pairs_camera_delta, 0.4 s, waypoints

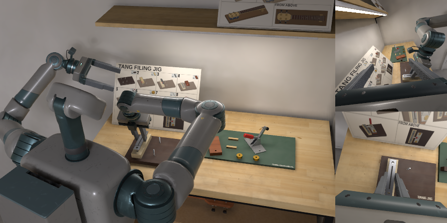R -116 114 1724, 14 59 80, 96 10 -24, 25. L -228 -140 1702, 96 28 9, -11 62 -78, 128. Base. Camera 1114, -6 -83 -55

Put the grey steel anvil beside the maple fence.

R: position x=+0 y=+7 z=+4 grip=-25 | L: position x=+0 y=+0 z=+0 rotation rx=+0.1 ry=+0.0 rz=+0.0 | base forward=+0 left=+0 turn_left=+0.0
